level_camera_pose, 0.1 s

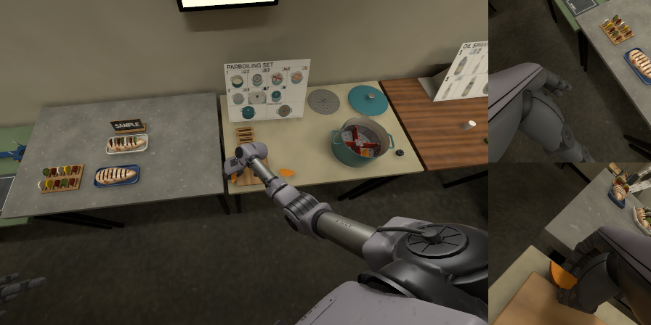R -51 903 330, 0 100 0, -98 0 -18, 23, tips 15 27 124, 22 65 125, 5 66 125, -11 40 61, -27 38 55. L -468 487 -63, 40 86 32, 90 -44 6, 96, tips 15 12 123, 26 -105 124, 5 -106 125, -16 -106 122, -40 -102 103. Base. Head -35 66. Camera 933, 0 91 41, 100 0 0
R487726333500600500402500482023t500500500i500500500m500500500r500500500l500500500 L383622234540586532590456506096t500500500i500500500m500500500r500500500l500500500 B500500500 E500500

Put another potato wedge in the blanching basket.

R487725333500600500402500482008t501514497i499491498m500491497r500500498l500501498
